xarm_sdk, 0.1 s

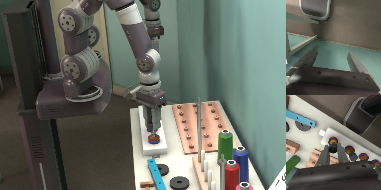R 284 -303 78, 0 0 -100, -63 78 0, 27. L 357 314 121, 0 0 -100, 0 100 0, 94. Base. Camera 199 -1622 776, 4 91 -41, 99 -8 -7
right.set_servo_cartesian([284.2, -302.8, 78.4, -180.0, -0.1, -141.0])
right.set_gripper_position(242)
left.set_servo_cartesian([357.2, 314.4, 121.0, 180.0, 0.0, -180.0])
left.set_gripper_position(850)
base.move(0.0, 0.0, 0.0)

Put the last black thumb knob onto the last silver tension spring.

right.set_servo_cartesian([285.0, -302.8, 71.3, -180.0, -0.1, -141.1])
right.set_gripper_position(189)
left.set_servo_cartesian([357.3, 314.5, 120.9, 179.9, 0.0, -180.0])
